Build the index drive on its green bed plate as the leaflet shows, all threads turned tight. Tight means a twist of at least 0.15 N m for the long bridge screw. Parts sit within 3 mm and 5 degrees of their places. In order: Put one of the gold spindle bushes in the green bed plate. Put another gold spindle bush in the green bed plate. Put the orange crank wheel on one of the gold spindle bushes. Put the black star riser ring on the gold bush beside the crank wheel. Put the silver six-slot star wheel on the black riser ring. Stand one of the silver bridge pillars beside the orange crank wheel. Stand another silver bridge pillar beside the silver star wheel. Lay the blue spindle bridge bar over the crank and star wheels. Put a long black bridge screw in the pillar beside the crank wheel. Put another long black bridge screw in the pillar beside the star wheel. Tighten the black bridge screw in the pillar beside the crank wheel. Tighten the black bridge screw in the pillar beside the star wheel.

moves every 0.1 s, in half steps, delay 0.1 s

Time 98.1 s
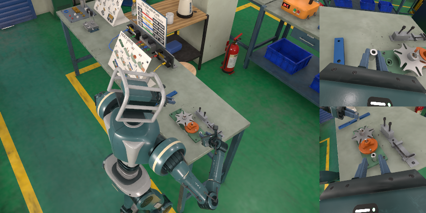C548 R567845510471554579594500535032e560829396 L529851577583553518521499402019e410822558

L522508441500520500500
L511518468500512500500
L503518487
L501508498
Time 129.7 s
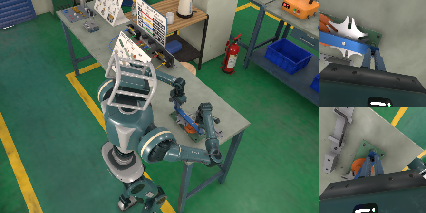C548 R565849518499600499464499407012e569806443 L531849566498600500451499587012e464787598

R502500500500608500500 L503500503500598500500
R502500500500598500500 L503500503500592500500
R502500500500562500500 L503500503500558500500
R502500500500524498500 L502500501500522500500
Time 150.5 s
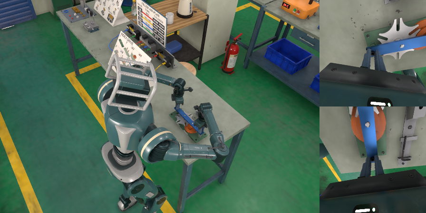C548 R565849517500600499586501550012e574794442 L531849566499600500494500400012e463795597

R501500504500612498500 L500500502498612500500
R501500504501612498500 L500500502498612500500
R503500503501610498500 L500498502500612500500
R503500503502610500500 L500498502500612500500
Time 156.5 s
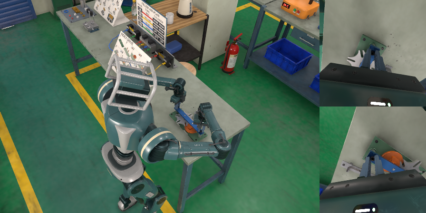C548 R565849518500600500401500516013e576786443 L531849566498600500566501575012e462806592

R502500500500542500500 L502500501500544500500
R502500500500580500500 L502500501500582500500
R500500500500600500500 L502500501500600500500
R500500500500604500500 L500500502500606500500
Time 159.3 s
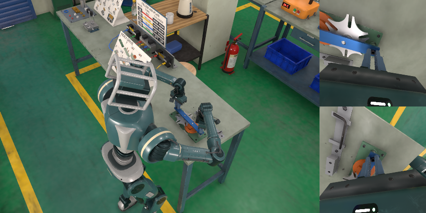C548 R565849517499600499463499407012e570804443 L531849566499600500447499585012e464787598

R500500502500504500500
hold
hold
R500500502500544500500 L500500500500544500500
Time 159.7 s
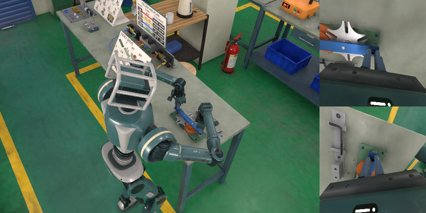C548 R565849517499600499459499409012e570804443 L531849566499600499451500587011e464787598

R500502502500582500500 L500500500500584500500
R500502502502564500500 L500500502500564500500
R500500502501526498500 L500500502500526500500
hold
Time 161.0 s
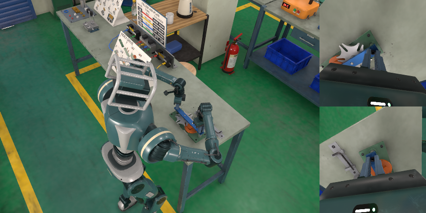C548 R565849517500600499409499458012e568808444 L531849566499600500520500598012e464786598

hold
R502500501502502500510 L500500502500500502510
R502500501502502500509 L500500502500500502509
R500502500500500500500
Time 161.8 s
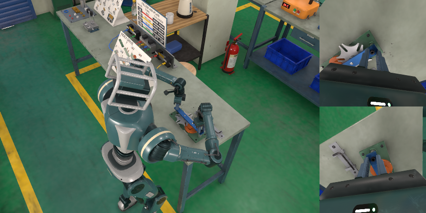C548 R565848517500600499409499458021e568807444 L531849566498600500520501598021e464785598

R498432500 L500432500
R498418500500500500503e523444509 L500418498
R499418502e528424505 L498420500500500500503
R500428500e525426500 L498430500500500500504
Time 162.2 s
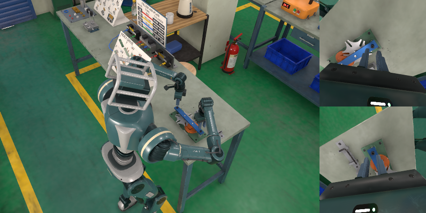C548 R565834518500600500409500458024e573796445 L531834566499600500520500598021e464778599

R500448500e516446498 L500448500
R500466500e508466500 L502466500
R500482500e504484499 L502484500
hold
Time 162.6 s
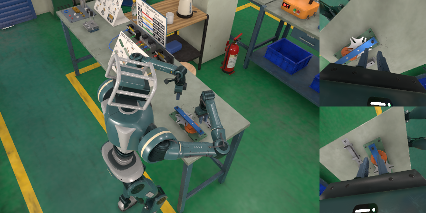C548 R565824518500600499409500458024e575788445 L531824566499600500520500598025e465774599

hold
hold
hold
hold
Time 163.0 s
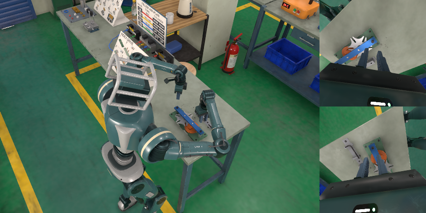C548 R565823518500600499409500459024e575788445 L531824566498600500520500598025e465774599

hold
hold
hold
hold
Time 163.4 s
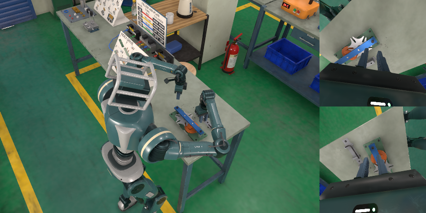C548 R565823518500600499409500459024e575788445 L531824566498600500520500598025e465774599

hold
hold
hold
hold
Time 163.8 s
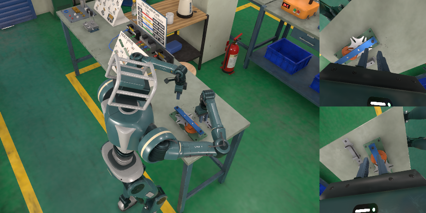C548 R565823518500600499409500459024e575788445 L531824566498600500520500598025e465774599

done
